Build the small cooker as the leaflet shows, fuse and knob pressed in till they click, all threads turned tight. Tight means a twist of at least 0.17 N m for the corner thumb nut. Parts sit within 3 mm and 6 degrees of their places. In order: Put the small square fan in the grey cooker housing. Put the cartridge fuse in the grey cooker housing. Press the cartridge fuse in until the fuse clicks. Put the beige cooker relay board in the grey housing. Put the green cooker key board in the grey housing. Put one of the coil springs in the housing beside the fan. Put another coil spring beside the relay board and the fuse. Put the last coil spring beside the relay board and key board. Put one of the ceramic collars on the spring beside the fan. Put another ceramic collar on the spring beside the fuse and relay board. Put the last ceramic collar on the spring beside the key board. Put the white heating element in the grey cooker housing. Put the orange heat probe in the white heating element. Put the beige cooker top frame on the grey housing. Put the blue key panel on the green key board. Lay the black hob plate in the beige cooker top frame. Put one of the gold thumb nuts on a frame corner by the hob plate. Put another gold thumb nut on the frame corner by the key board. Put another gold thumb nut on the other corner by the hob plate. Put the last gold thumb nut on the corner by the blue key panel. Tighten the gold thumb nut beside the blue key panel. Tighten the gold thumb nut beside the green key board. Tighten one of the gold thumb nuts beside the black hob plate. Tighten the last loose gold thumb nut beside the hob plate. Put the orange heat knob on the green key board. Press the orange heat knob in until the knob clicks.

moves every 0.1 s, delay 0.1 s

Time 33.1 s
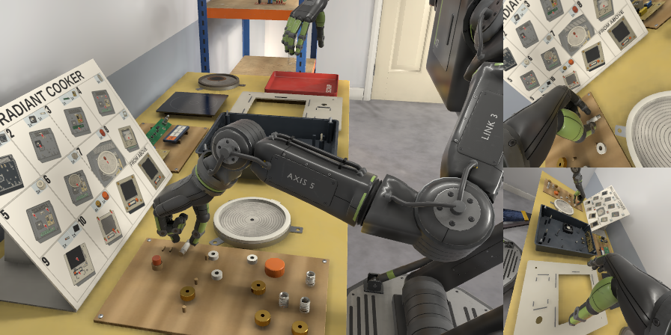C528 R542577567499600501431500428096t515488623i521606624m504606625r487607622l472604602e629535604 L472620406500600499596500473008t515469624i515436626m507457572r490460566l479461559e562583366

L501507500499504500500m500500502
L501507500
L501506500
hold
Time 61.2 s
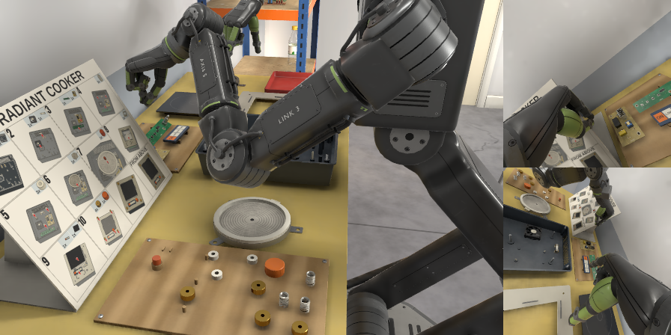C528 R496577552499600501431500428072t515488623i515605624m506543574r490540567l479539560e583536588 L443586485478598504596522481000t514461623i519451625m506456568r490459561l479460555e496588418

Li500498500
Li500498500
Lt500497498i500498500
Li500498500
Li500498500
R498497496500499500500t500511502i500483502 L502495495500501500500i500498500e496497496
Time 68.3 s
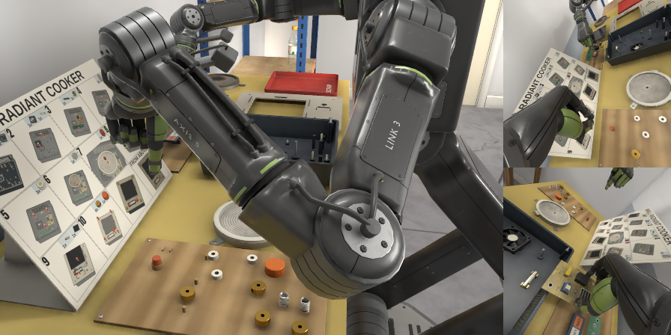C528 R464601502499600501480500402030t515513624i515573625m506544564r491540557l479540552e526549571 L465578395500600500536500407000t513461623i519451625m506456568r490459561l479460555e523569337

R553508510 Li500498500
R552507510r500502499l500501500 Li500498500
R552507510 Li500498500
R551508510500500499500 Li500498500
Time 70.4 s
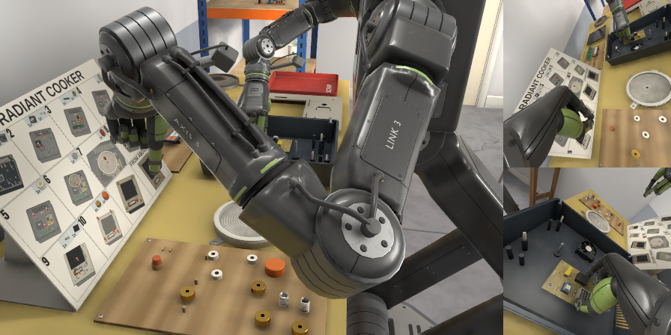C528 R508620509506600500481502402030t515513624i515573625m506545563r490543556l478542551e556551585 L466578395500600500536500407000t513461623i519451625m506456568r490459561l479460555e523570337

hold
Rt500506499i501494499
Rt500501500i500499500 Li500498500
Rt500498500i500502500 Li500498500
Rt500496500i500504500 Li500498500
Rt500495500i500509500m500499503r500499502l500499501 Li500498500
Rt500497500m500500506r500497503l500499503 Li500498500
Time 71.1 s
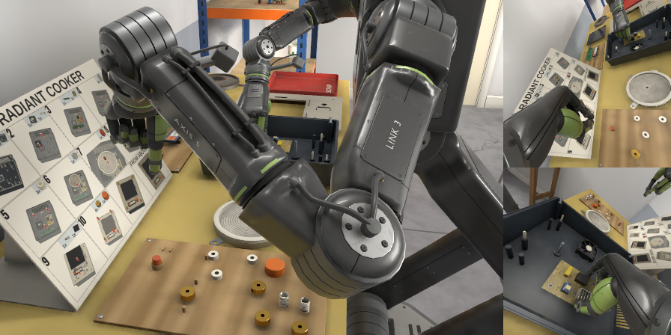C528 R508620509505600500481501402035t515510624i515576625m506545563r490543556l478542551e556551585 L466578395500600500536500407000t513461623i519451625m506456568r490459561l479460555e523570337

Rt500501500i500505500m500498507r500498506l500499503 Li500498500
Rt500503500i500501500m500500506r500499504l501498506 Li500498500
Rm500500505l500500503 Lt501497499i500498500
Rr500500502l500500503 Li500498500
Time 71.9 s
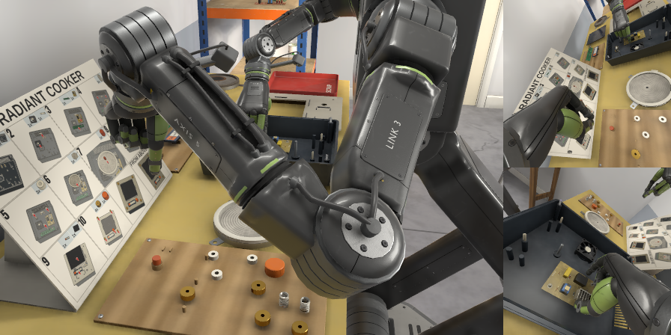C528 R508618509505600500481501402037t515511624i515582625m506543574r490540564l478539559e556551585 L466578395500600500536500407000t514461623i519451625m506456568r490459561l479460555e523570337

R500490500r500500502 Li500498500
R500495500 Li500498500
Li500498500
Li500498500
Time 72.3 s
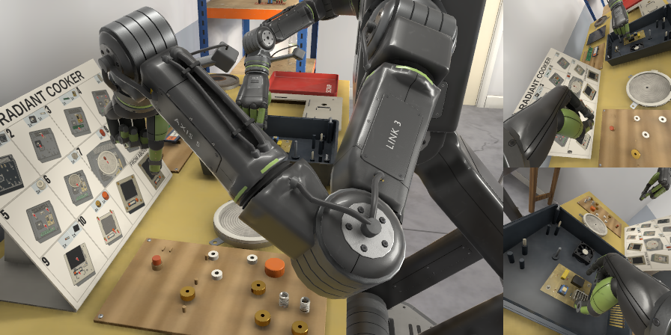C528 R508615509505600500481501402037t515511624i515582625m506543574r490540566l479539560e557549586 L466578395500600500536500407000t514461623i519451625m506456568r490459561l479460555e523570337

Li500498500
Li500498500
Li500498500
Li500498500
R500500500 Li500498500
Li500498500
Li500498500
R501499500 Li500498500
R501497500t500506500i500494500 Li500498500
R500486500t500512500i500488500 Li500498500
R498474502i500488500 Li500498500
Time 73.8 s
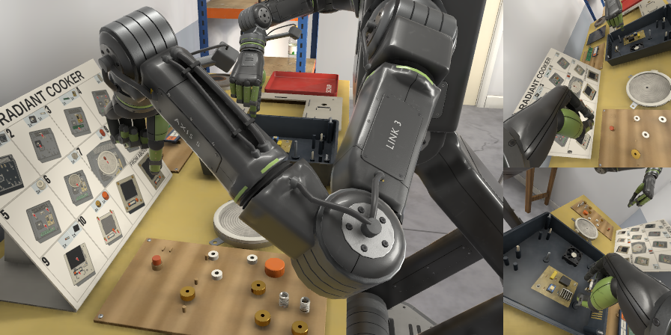C528 R502600512501600501480501402016t515524624i515568626m506543574r490540566l479539560e558545586 L466578395500600500536500407000t514461623i519451625m506456568r490459561l479460555e523570337

R457498524501504511500t501505499i501493499m500500499l500500499e495498499 Li500498500
R456506524501504512500t500503500i500499500m499500500l501500500e493501498 Li500498500
R455510524501504512500t501508498i501493498m500500499r500500499l500500499e491505497 Li500498500
R456511524501504512500t500500501i500503500m500500501r500500501l500500501e489506496 Li500498500
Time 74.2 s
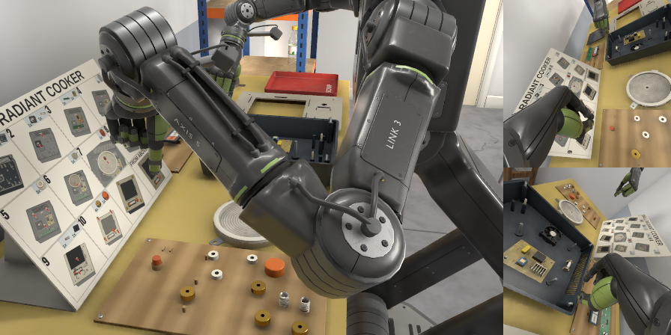C528 R483600522485599503474499403011t515528624i516564625m506543574r490540566l479539559e556544586 L466578395500600500536500407000t514461623i519451625m506456568r490459561l479460555e523569337

R456511524502503513500i499503500 Li500498500
R456511524502503513500t499497501r500500501 Li500498500
R456510523501504513500 Li500498500
R456510523501504512500l500500499 Li500498500
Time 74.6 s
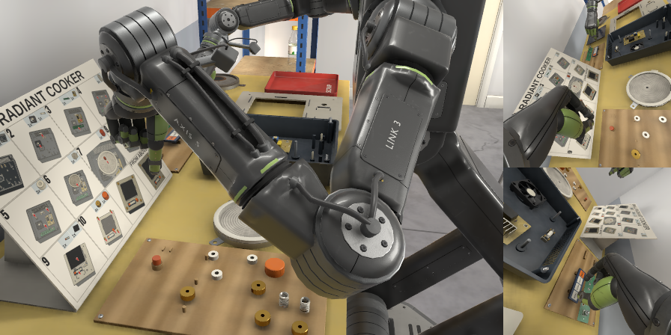C528 R463605533468594506470496405012t515528625i515566625m506544575r490540567l479539560e551548584 L465578395500600500536500407000t514461623i519451625m506456568r490459561l479460555e523570337

R459509522501504511500 Lt500497499i500498500
R465510519501503510500 Li500498500
R476512514501502508500 Li500498500
R487513507501502505500 Li500498500
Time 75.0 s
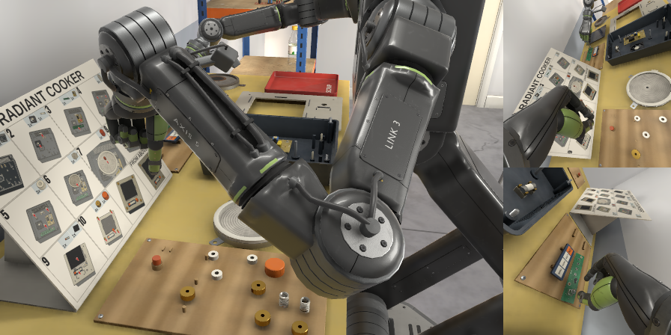C528 R445610542454589509467492406012t515528624i515566625m506544575r490540567l478539559e544554580 L465578395500600500536500407000t513461623i519451625m506456568r490459561l479460555e523570337

R495508503 Li500498500
Li500498500
Li500498500
Li500498500
Li500498500
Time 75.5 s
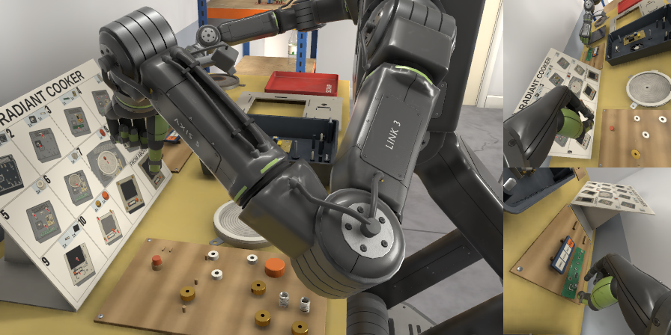C528 R443613543452587510466492406012t515528624i515566625m506544575r490540567l478539559e543557579 L465578395500600500536500407000t513461623i519451625m506456568r490459561l479460555e523570337

Li500498500
R501498500 Li500498500
Li500498500
Li500498500
Li500498500
Li500498500
Li500498500
R501503500 Li500498500
R502509500500499501500e499502499 Li500498500
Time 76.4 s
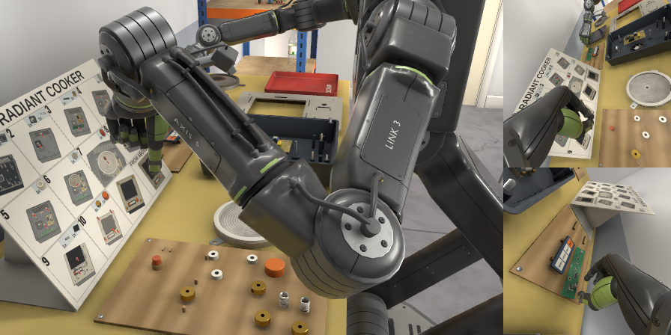C528 R443613543452587510466492406012t515528624i515566625m506544575r490540567l478539559e543556579 L465578395500600500536500407000t513461623i519451625m506456568r490459561l479460555e523570337

R502514501 Li500498500
R502514501 Li500498500
R502510500 Li500498500
R501504499 Lt501496499i500498500
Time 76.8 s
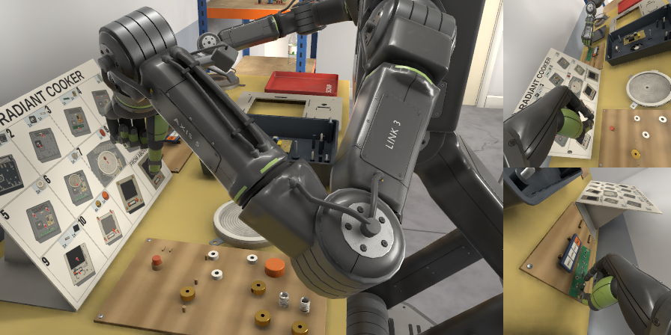C528 R444619544451587510466492406012t515528624i515566625m506544575r490540567l478539559e543558578 L465578395500600500536500407000t513461623i519451625m506456568r490459561l479460555e523569337

hold
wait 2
Rt500506500i500497501
hold
Ri500495500 Lt501497499i500498500
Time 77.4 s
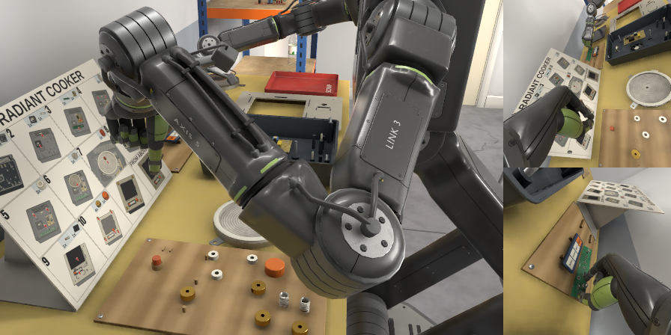C528 R444619543451587510466492406011t515528625i515566625m506544575r490540567l478539559e543559578 L465578395500600500536500407000t513461623i519451625m506456568r490459561l479460555e523569337

Rt500505500i501493500 Li500498500
Rt500505500i501493500 Li500498500
Rt500505500i501494500 Li500498500
Rt500501500 Li500498500
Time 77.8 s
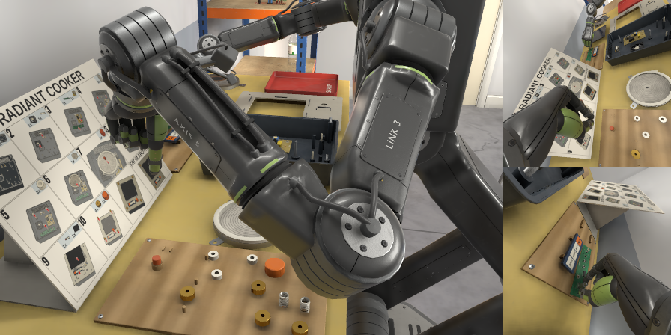C528 R444619543451587510466492406001t515535625i516559626m506543575r490540567l478539559e543559578 L465578395500600500536500407000t513461623i519451625m506456568r490459561l479460555e523569337

Rt501505498i501494498m500500499r500500499 Li500498500
Rt501508497i501491497m500500497r500500497l501500497 Li500498500
Rt501509497 Li500498500
R501496500t501510497i502491497m500500497r500500497 Li500498500
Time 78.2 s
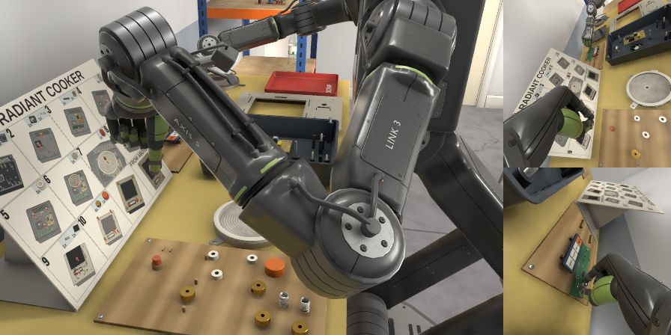C528 R444619543451587510466492406000t515536625i516557626m506544574r490540566l479539559e543559578 L465578395500600500536500407000t513461623i519451625m506456568r490459561l479460555e523569337

R501491500m500500497r500500497l501500498 Li500498500
R501487501m500500497r500500497l500500498 Li500498500
R501485500i501491497m500500497r500500497l500500498 Li500498500
R500488500m500500497r500500497l500500498 Li500498500
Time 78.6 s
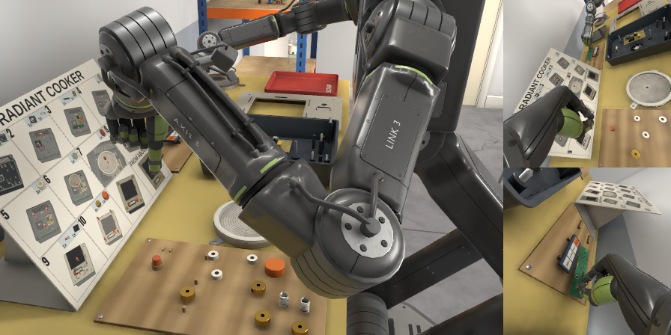C528 R444616544451587510466492406000t515537624i517557626m506544570r490540562l479539555e543558579 L465578395500600500536500407000t513461623i519451625m506456568r490459561l479460555e523569337

Li500498500
Rt501507498i500492498m500500497r500501498l500501498 Li500498500
R501499500t501505499i500495499m500501498l500501499 Li500498500
Rm500500499r499502500l500501500 Li500498500
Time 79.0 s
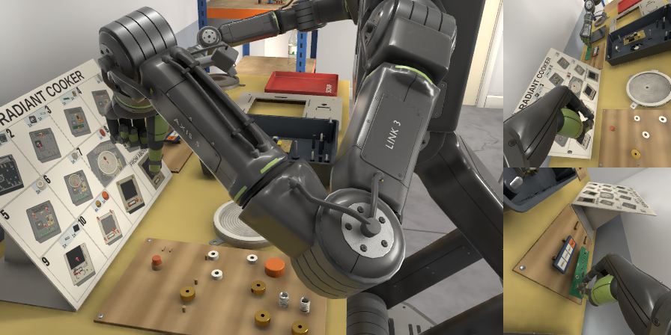C528 R443614543451587510466492406000t515537624i516557626m506544567r491540559l479539553e543557579 L465578395500600500536500407000t513461623i519451625m506456568r490459561l479460555e523569337

R501492500i501494498m500500501r499501501l500501501 Li500498500
R501481500m500500502l500500502 Li500498500
R501470500 Li500498500
R501463500 Li500498500
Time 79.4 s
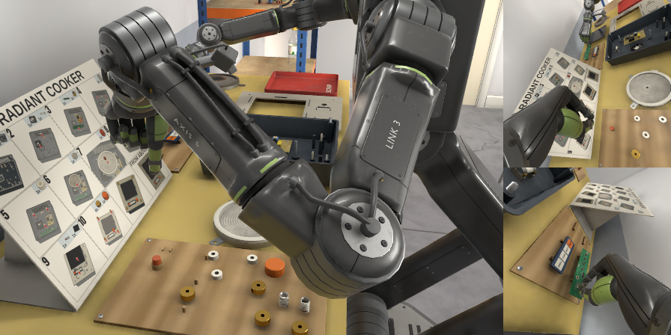C528 R443610544451587510466492406000t515537625i516557626m506544566r490542559l478541554e544555580 L465578395500600500536500407000t513461623i519451625m506456568r490459561l479460555e523569337

R501462500e500483504 Li500498500
R501469500e499484503 Li500498500
R501479500 Li500498500
R501491500 Li500498500
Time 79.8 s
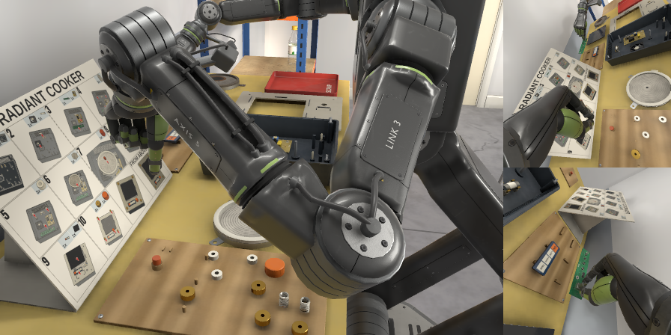C528 R443596544451587510466492406000t515536625i516557626m506544567r490542560l478540554e544549581 L466578395500600500536500407000t513461623i519451625m506456568r490459561l479460555e523569337

Li500498500
Li500498500
R501499500 Li500498500
Li500498500 B497498500
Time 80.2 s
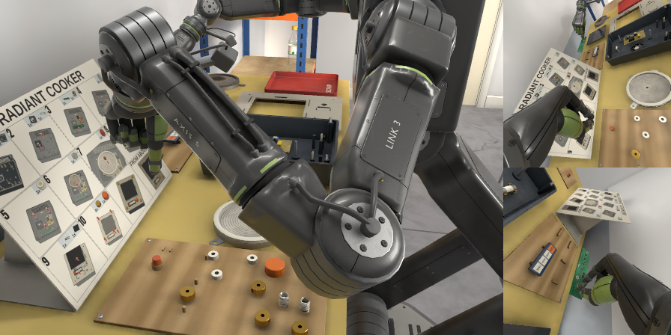C528 R444594544451587510466492406000t515536625i516557626m506544567r490542560l478540554e544548582 L465578395500600500536500407000t513461623i519451625m506456568r490459561l479460555e523569337

Li500498500 B488493500
Li500498500 B476485501
Li500498500 B464477501
Li500498500 B455471501
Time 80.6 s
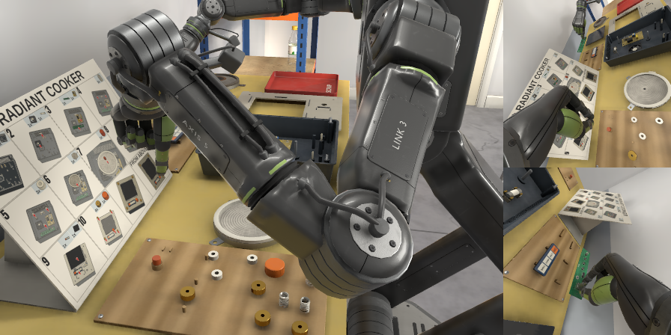C528 R448594545452587510466492406000t515536625i516557626m506544567r490542560l478540554e550548584 L470579396501600501536500407000t513461623i519451625m506456568r490459561l479460555e529569339

Li500498500 B451469500
Li500498500 B450468500
Li500498500 B453470501
Li500498500 B459474501
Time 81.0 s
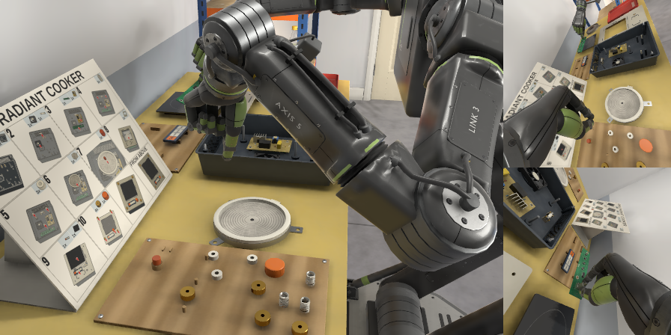C528 R472593554451587510466491406000t515536625i516557626m506544567r490542560l478540554e572548592 L494577405500600500536500407000t513461623i519451625m506456568r490459561l479460555e552569347

Li500498500 B469481500
Li500498500 B480488500
Li500498500
Li500498500
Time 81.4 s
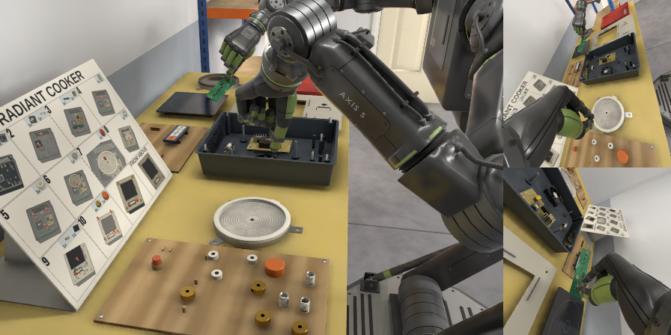C528 R488593560451587509467491406000t515536625i516557626m506544567r490542560l478540554e587548598 L511577412500600500536500407000t513461623i519451625m506456568r490459561l479460555e567570353

Li500498500
Li500498500
Li500498500
Li500498500
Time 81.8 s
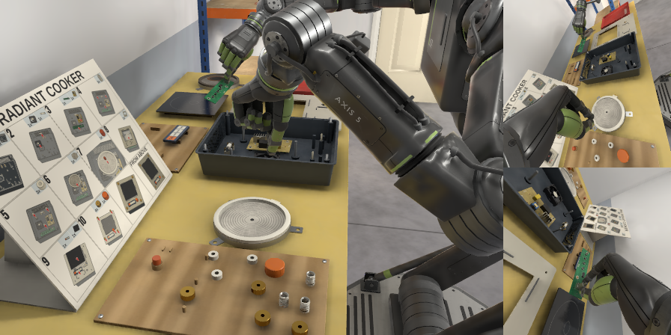C528 R486594559451587510467492406000t515536625i516557626m506544567r490542560l478540554e587548598 L509578411501600500536500407000t513461623i519451625m506456568r490459561l479460555e567570353

hold
hold
hold
hold
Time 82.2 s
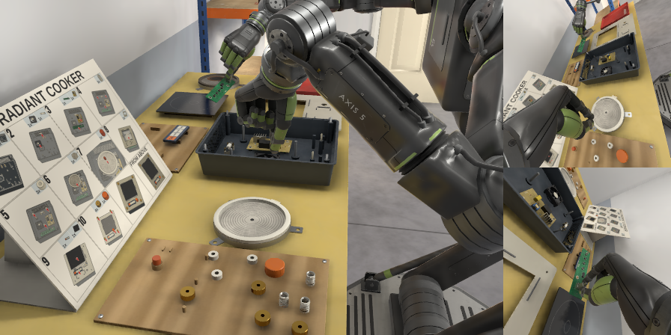C528 R487594560451587510467492406000t515536625i516557626m506544567r490542560l478540554e587548598 L510578411500600500536500407000t513461623i519451625m506456568r490459561l479460555e567569353

R506494495500500499500
R513490489499499498500
R522493481498499496500
R529500474497499495500
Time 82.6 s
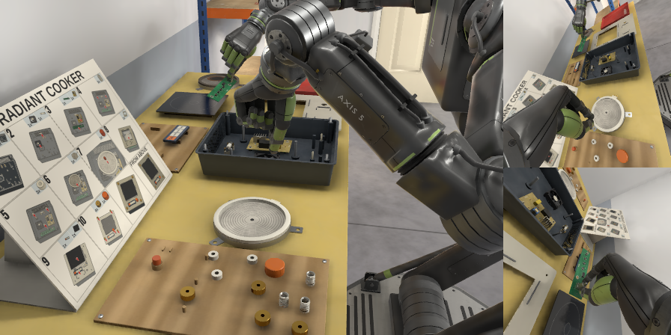C528 R489592557453588509467492406000t515536625i516557626m506544567r490542560l478540554e588547599 L509578411500600500536500407000t513461623i519451625m506456568r490459561l479460555e567570353

R533504468497499494500
R535505466497498493500
R536505466497498492500
R536505467497498492500e504496502
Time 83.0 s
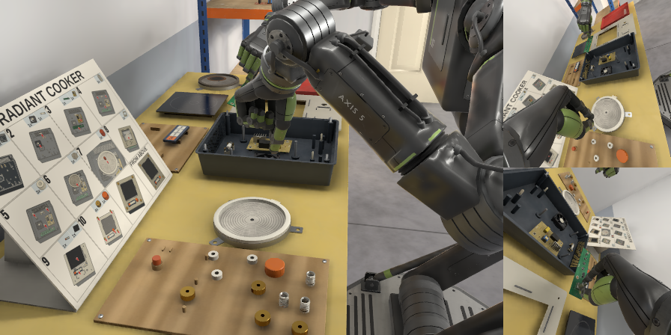C528 R502593544460592504468491406000t515536625i516557626m506544567r490542560l478540554e593546601 L509578411500600500536500407000t513461623i519451625m506456568r490459561l479460555e567569353

R536505466497498493500
R536505466497498493500
R536506466497498493500
R536506466497498492500 Lt500497499
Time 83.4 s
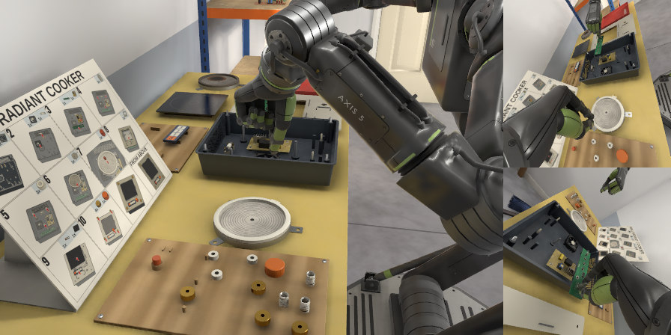C528 R518596529470595500469490405000t515536625i516557626m506544567r490542560l478540554e594545601 L509578411500600500536500407000t513461623i519451625m506456568r490459561l479460555e567570353

R536505466497498492500
R536505467497499493500
R533505469497499494500
R528505474497499494500
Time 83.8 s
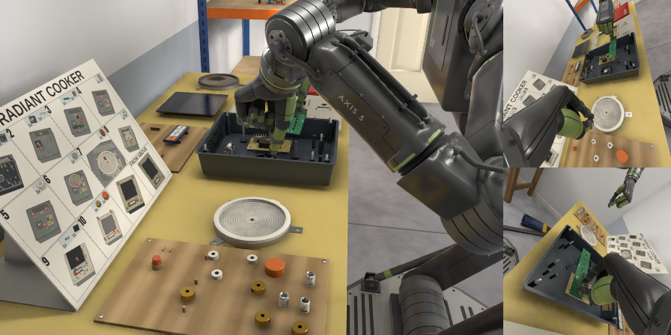C528 R533599514481598495470489405000t515536625i516557626m506544567r490542560l478540554e592547600 L509578411500600500536500407000t513461623i519451625m506456568r490459561l479460555e567570353

R520508482498499496500
R512511490499499498500
R505507496
hold
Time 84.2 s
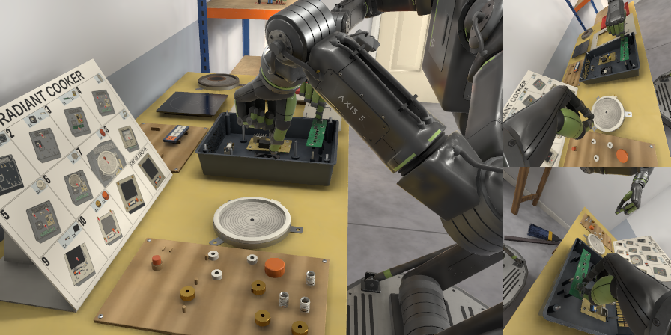C528 R542603506486599492471489405000t515536625i516557626m506544567r490542560l478540554e590551599 L509578411500600500536500407000t513461623i519451625m506456568r490459561l479460555e567570353

hold
hold
hold
R500500501 Li500498500
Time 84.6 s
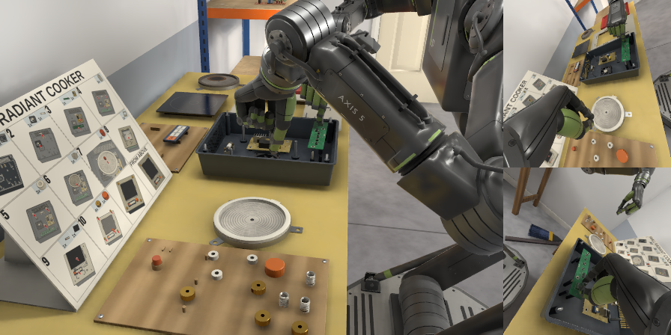C528 R542603505487599492471488405000t515536625i516557626m506544567r490542560l478540554e589551598 L509578411500600500536500407000t513461623i519451625m506456568r490459561l479460555e567570353

Lt501497499i500498500
Li500498500
R501499501 Li500498500
Li500498500
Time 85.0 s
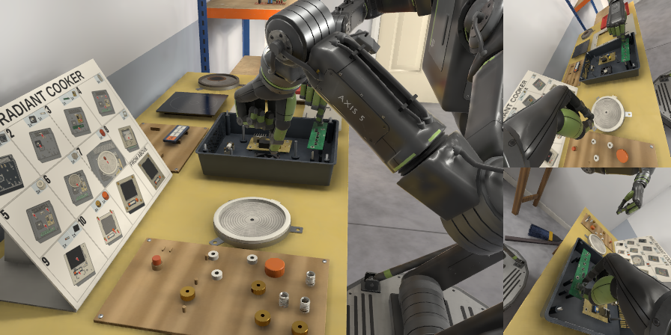C528 R542604505487599492471488405000t515536625i516557626m506544567r490542560l478540554e589551598 L509578411500600500536500407000t513461623i519451625m506456568r490459561l479460555e567570353

Li500498500
R500501500500499499500t502505498r500500501e497496500 Li500498500
R499505500499498499500 Li500498500
R498508500499498499500 Li500498500
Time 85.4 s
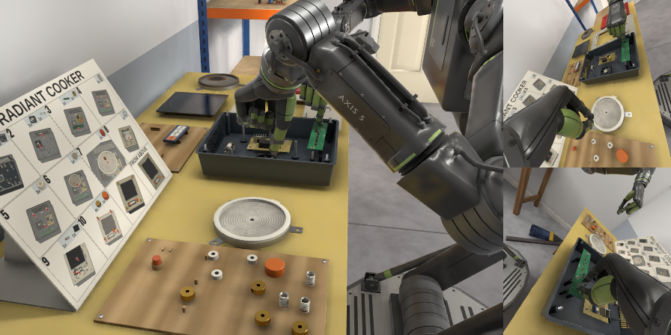C528 R542604505488599492472488405000t516537624i516557626m506544567r490541560l478540555e589551598 L510578411500600500536500407000t513461623i519451625m506456568r490459561l479460555e567570353

R499509500499498499500 Li500498500
R501509500 Li500498500
R501512501500500500500 Li500498500
R501511500 Li500498500
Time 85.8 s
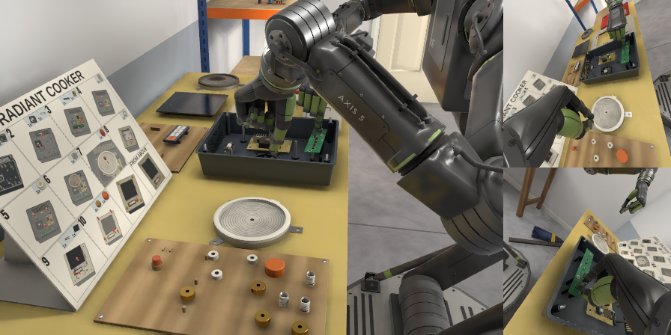C528 R542609505489599490474488404000t516536624i516556626m506544567r490542560l478540555e588552598 L509578411500600500536500407000t513461623i519451625m506456568r490459561l479460555e567570353

Li500498500
Li500498500
Li500498500
Rt500508498r500500499 Li500498500
R501498500t500509498i501494498m500500499l501500499 Li500498500
R501493500t500510498i501493498m500500498r500501498l500501498 Li500498500
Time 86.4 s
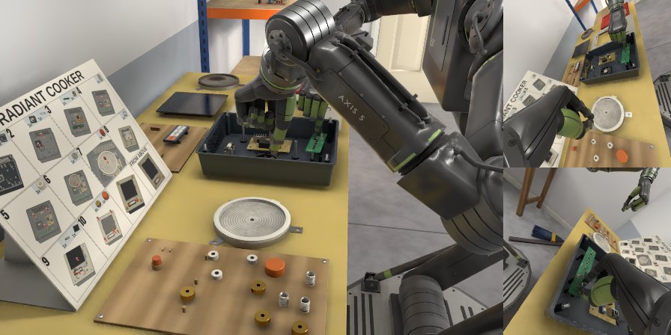C528 R542611505489599491474488404000t516536624i516555626m506544567r490541560l478540555e588553598 L509578411500600500536500407000t513461623i519451625m506456568r490459561l479460555e567570353

R500489500r500501498 Li500498500
R500488500t500507498i501495498 Li500498500
R501491501t500502499l501500500 Li500498500
Rm500500501r500499501l501499501 Li500498500
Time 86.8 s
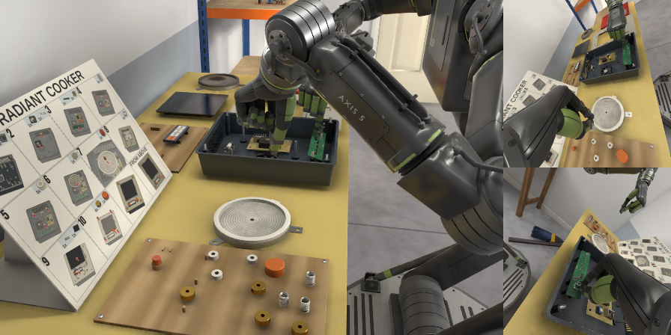C528 R542607505489599490474488404000t516542623i517552625m506544566r490542558l478541553e588552598 L509578411500600500536500407000t513461623i519451625m506456568r490459561l479460555e567570353

Rt500501500i500498500m500500502r500499502 Li500498500
Li500498500
Rt499502501i500499501m500499508r500499507l500499506 Li500498500
Li500498500
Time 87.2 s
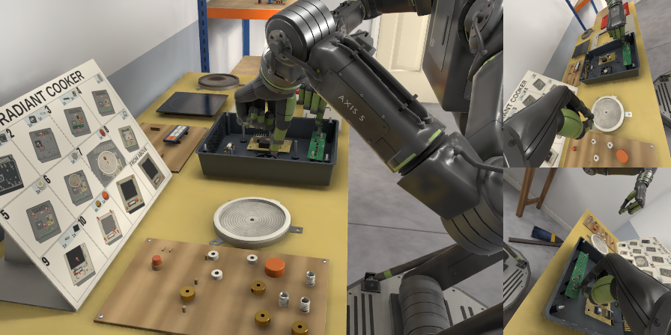C528 R542606505489599491474488404000t515540624i517552625m506544567r490541560l479540554e589552598 L509578411500600500536500407000t513461623i519451625m506456568r490459561l479460555e567570353

Rt500492500i499509500 Lt500499499i500497500
R501499500t500491500 Lt501507500i500489502m500500502r500500502l500500502
Lt500516501i499480502m500500505r500499503
Lt501517501i498478501m500500506r500499503
